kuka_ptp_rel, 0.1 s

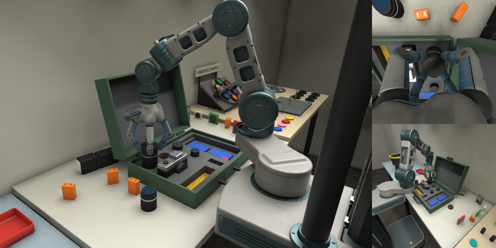R joints 39 -62 15 116 0 48 70, 502 35 121, 0 0 -100, 70 -71 0, 51, tips 0 -35 157, 35 0 157, 0 35 157, -35 0 157. Torso joints 591. Base. Camera -92 680 563, 53 -76 -38, -81 -58 4

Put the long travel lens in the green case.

PTP_REL {A1 -0.01, A2 0.03, A3 0.32, A4 0.11, A5 0.00, A6 -0.43, A7 -0.01}
GRIP(36.6)
